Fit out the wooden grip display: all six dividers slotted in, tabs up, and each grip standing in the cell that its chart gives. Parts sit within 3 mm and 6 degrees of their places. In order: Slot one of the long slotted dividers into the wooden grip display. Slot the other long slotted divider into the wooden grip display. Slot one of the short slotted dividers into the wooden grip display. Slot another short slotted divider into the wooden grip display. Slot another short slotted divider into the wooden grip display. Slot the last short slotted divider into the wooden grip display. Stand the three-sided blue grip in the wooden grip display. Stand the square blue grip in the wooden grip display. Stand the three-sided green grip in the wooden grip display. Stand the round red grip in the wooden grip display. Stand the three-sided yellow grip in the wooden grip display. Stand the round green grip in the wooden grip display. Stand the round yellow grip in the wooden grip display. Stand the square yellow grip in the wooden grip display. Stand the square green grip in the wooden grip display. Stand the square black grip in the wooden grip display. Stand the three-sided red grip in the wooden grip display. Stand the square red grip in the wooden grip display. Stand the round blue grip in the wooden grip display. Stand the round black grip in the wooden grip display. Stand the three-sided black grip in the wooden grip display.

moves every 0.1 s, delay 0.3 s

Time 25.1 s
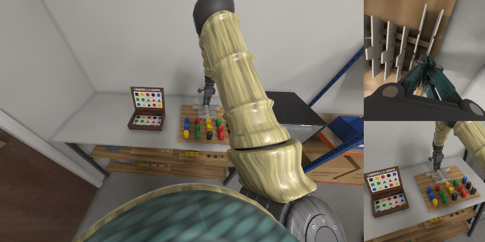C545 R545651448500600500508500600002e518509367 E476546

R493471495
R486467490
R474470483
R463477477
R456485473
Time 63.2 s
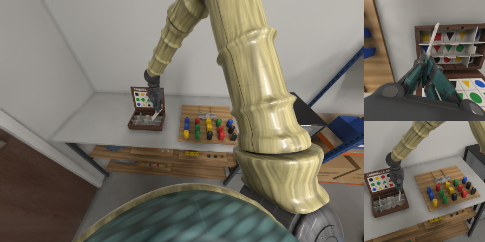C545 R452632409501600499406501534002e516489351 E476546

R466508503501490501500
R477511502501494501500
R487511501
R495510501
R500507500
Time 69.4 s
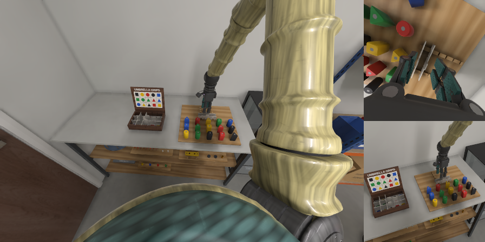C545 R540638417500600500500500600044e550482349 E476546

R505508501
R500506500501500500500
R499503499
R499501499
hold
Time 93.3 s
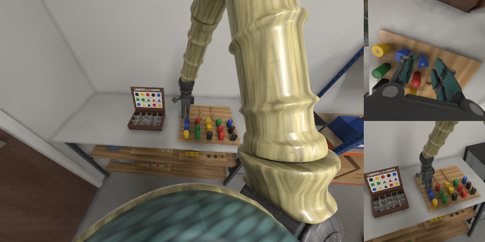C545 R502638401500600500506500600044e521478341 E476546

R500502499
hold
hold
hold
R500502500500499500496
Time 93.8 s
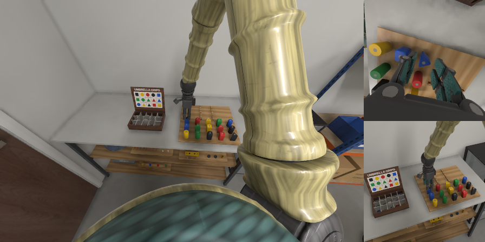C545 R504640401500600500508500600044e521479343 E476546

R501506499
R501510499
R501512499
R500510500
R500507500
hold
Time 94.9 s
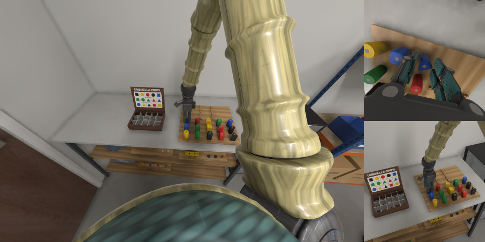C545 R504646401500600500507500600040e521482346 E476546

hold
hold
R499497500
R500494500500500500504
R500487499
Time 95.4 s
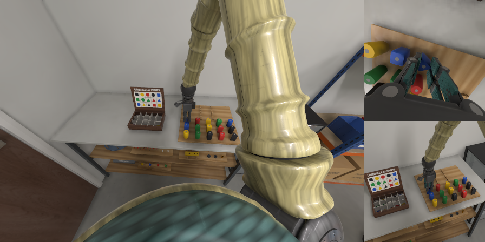C545 R504646401500600500507500600024e520482346 E476546

R498480499e506488488
R492471500
R483467501
R469469502
R458477503
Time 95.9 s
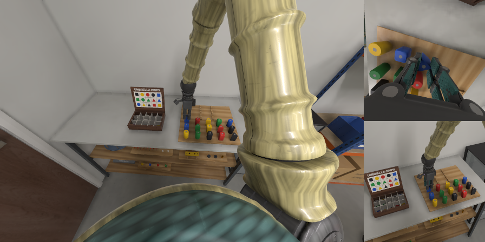C545 R504639401500600500507500600024e522479343 E476546

R450487503e473501491
R447494504
R447498504
R448500503
R452500503
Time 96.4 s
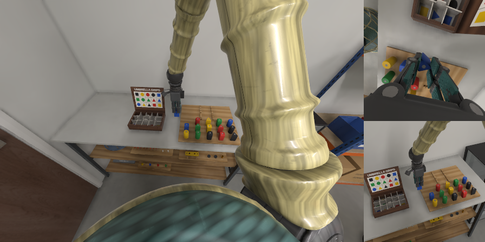C545 R484627402501600500507500600024e513474334 E476546

R457501503
R467502502e485509502
R476503501e491507503
R487504501e494506503
R494505501e496504503
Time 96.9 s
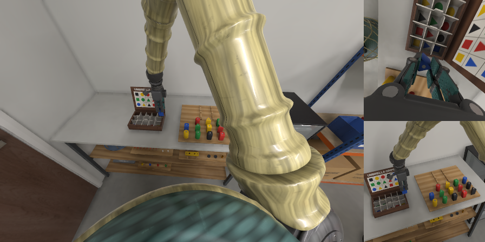C545 R459627404501600500507500600024e496480332 E476546

R498504500e498503502
R499503500
R500502499
hold
hold
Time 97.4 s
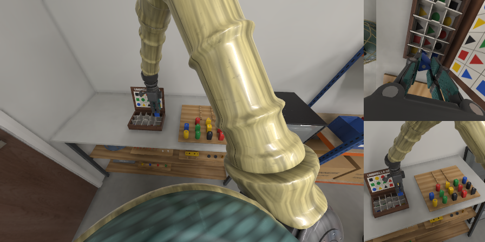C545 R453630404500600500507500600024e492483333 E476546

hold
R501503501
R501508502500499499500
R501515501
R500521501
R500523500
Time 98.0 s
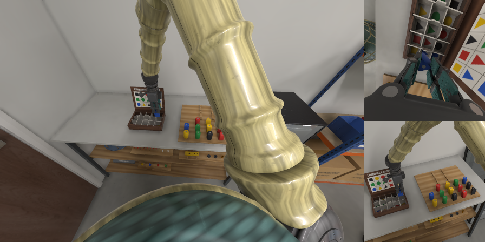C545 R454631404500600500507500600024e492483334 E476546

R500522500
R500518500
R500513500
R500510500
R500507500
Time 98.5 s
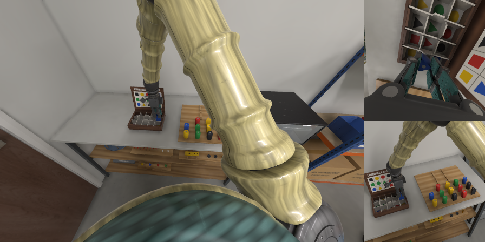C545 R454642405501600500506500600024e488490338 E476546

hold
hold
R500500499
hold
hold
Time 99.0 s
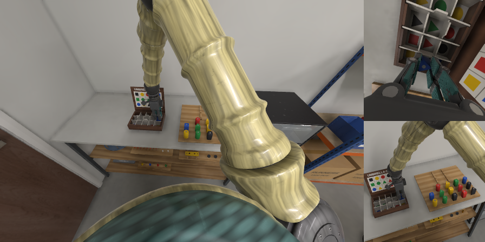C545 R454646405501600500506500600024e487493341 E476546

hold
R500500500500500500510
R500500500500500500506
hold
hold
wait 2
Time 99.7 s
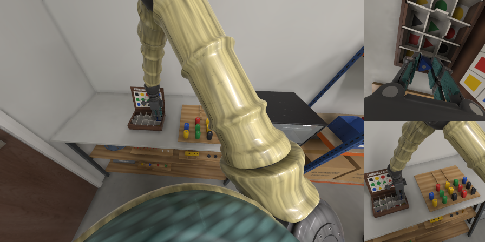C545 R454646405501600500506500600034e487493341 E476546

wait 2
R500498499
R500495499
R500490499
R503485499500501500514
R513483495
R524484491e521481494
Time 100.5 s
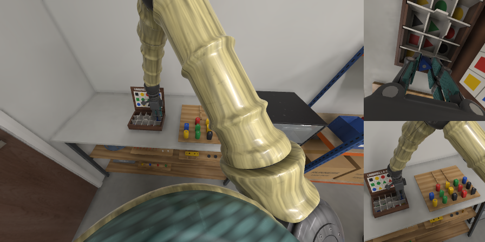C545 R454645405501600500506500600030e487492340 E476546

R535488486
R542493484
R545497482
R547499482
R548500482500500500500
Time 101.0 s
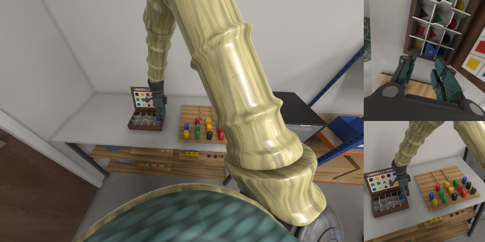C545 R463638401501600500507500600044e495484337 E476546

R547500482
R543501483
R537501485
R529502489e522495502
R520503492e517498503
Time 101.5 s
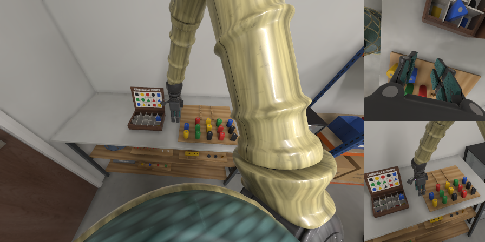C545 R488637392500600500507500600044e510476335 E476546

R512504496e507501503
R506505497e500502503
R501504498e498503503
R500503500e498502502
R500502500e499502501
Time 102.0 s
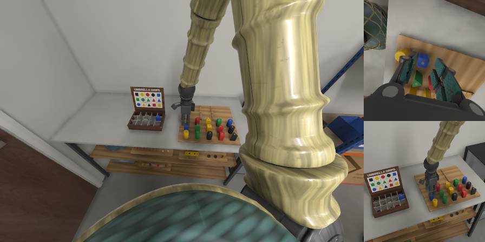C545 R502638386500600500507500600044e520473335 E476546

Re500501500
hold
hold
hold
R501504499500500501500
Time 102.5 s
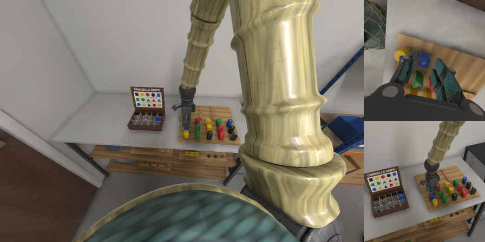C545 R503640386500600500507500600044e520474336 E476546

R502508498
R502512499
R500513500
R499511500
R499508499
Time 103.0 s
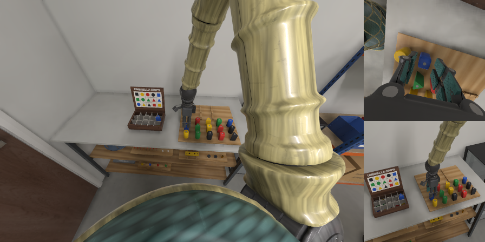C545 R503642385500600500507500600044e521475338 E476546

R500504499
hold
R500500500
R500500500500501500460
R500500500500501500460
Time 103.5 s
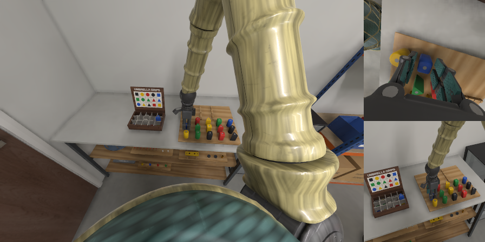C545 R503647385500600500507500600044e519478341 E476546

R500500500500500500460
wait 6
R500498499
R500495499
R499488500
R498481501
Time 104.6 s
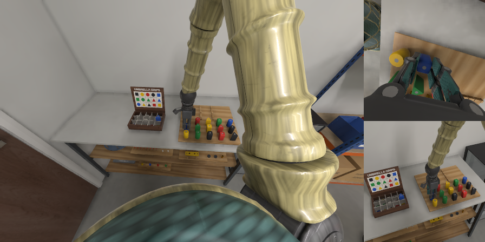C545 R503647385500600500507500600030e519478341 E476546

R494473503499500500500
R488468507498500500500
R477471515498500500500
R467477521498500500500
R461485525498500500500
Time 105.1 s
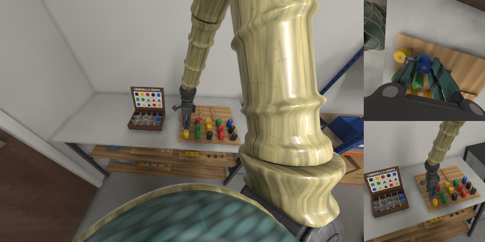C545 R502639386499600500507500600030e520474336 E476546

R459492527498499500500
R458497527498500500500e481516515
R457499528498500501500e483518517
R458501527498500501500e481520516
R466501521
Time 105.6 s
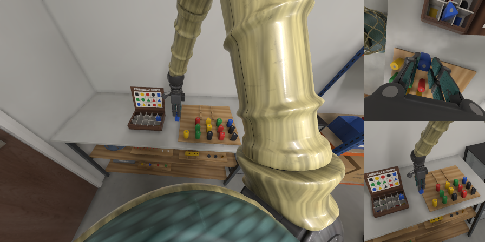C545 R485628397500600495507505600019e512474334 E476546

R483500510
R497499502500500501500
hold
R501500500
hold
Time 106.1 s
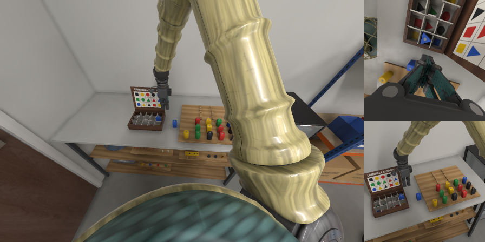C545 R467629408500600492507508599000e504483340 E476546

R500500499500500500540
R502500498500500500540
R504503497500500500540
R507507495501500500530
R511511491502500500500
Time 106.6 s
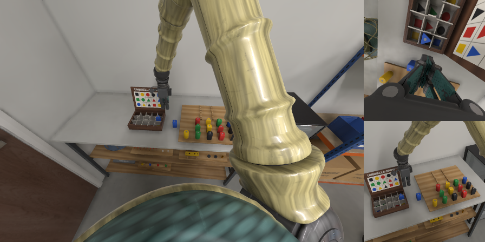C545 R467629408499600492507508599000e505483340 E476546

R517516486503500500500
R521519483504500499500
R522521482504500499500
R520519483503500499500
R516515486502500500500
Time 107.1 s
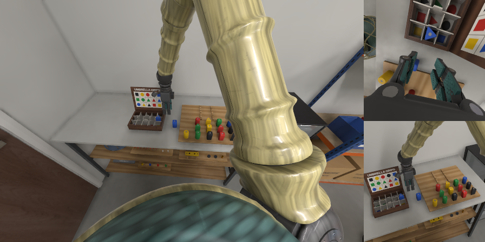C545 R472633405499600494507506600044e505482340 E476546

R512510491502500500500
R507506495
R502502497
hold
R500500500
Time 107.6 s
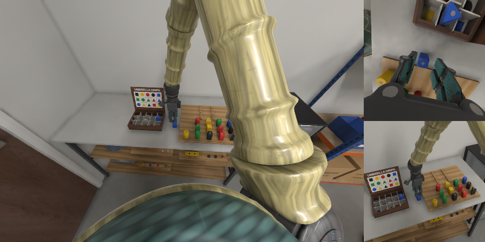C545 R482643397500600500507500600044e506482340 E476546

hold
hold
R500501500500499500500
R500502500500498500500
R500505500500497500500
R500509500500496500500
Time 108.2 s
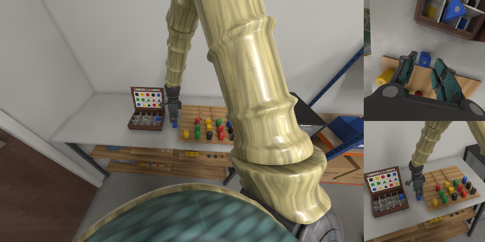C545 R483643396500600500507500600044e506482340 E476546

R499511500
R499512500
R500509500
R500506500
R500503500
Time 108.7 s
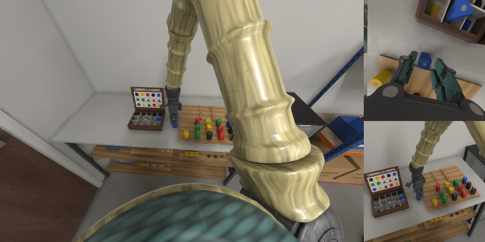C545 R483647396500600500502500600044e506484343 E476546

hold
hold
R500500500500500500460
R500500500500500500460
R500500500500500500460
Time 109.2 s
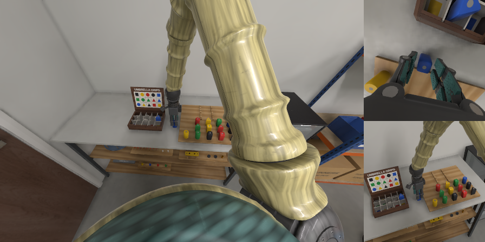C545 R483650397500600500502500600044e505486344 E476546

hold
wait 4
R500498499e503499500
R500495499e504497499
R500487500e505492494
R499480500499500500500
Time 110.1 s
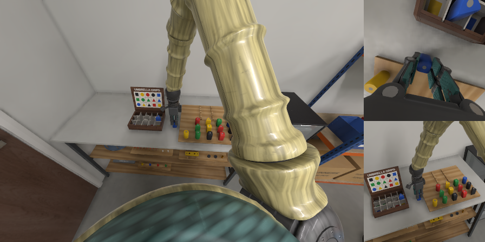C545 R483650397500600500502500600030e505486344 E476546

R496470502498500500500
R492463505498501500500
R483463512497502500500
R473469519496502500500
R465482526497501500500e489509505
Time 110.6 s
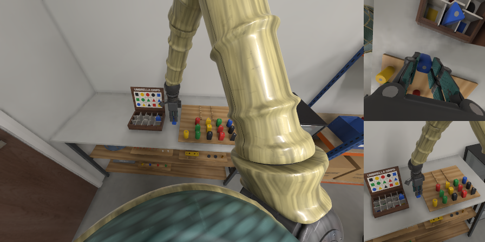C545 R482640397500600499502501600030e508481340 E476546

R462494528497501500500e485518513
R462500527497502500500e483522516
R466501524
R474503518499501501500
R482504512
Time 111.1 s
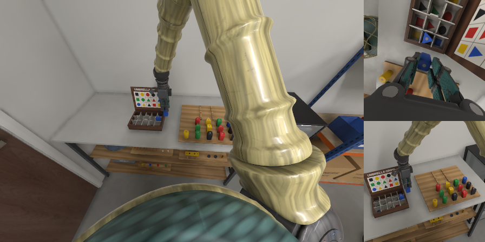C545 R466628409500600492505508600018e504482339 E476546

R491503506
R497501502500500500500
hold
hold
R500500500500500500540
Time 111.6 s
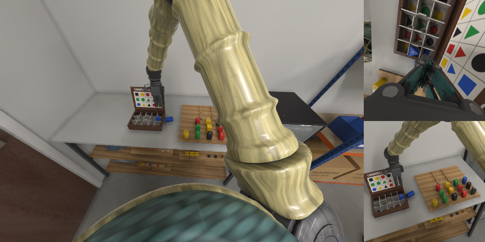C545 R455630416500600490507510599000e497490345 E476546

R500500500500500500540
R500500500500500500540
R500499500500500500538
hold
hold
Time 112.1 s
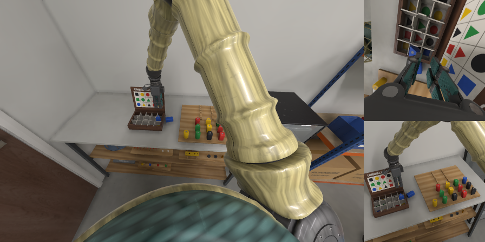C545 R455630416500600490507510599035e497491345 E476546

R500500499
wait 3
R501498499500500500492
R503497499
R504496499500497500500
R505497499500493499500
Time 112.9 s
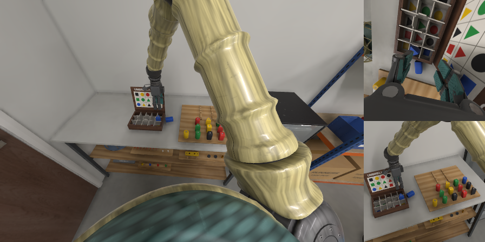C545 R455630416500599490507510599061e497490345 E476546

R504497498500489498500
R503498498501486498500
R504498499501484498500
R505498499501482498500
R504498499501481498500
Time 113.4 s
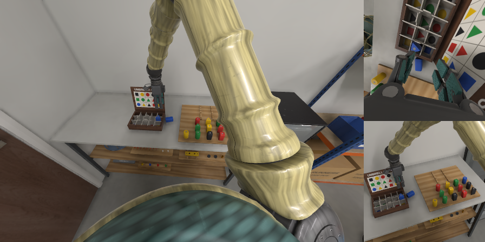C545 R457628416502599490498510599053e498489344 E476546

R504498499501481498500
R504498499501481498500e506497500
R504498499501481498500e506497500
R504499499502482498500e505496499
R504500498502481498500
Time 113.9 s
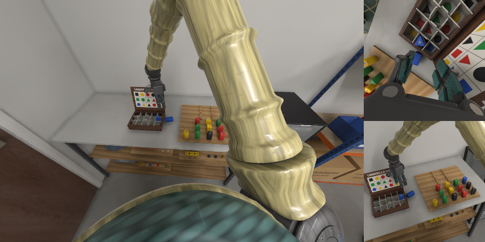C545 R460627415508599494465509593053e500488344 E476546

R504500498502481498500
R505500499502481498500
R505501499502481499500
R504501499502482499500
R504501499502482499500
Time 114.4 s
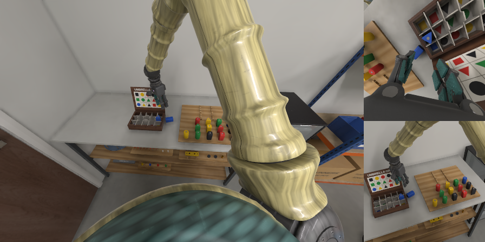C545 R462627415512599501435508576053e503486343 E476546

R504501499502481499500e510497500
R503501499503481499500e512497501
R504502499502481499500
R504502499502481500500
R503503499502481500500
